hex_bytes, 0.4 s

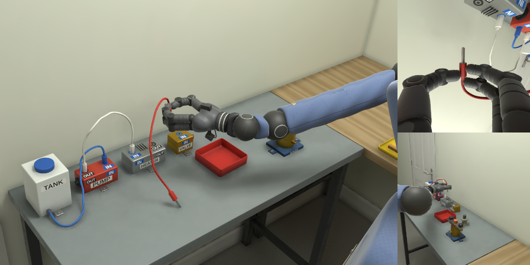R -44 864 1388, -89 8 46, -45 11 -89, 7, tips 0 -18 158, 15 13 160, -15 10 160. Base. Camera 1072, 3 56 82, 100 -6 0

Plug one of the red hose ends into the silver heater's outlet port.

9C4867A6C8CC89F95EFFF800800800800800800800800800800800800
